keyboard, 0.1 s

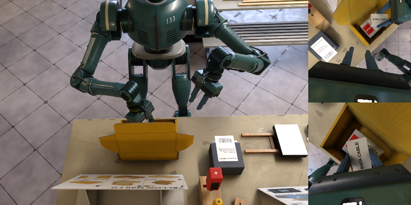R -68 987 602, 26 94 -22, -64 0 -77, 53. L 126 868 642, -37 89 -26, -58 0 82, 36. Base. Camera 1090, -3 80 60, 100 4 0

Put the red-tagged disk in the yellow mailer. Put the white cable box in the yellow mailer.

R> d1 f11 s2 x13
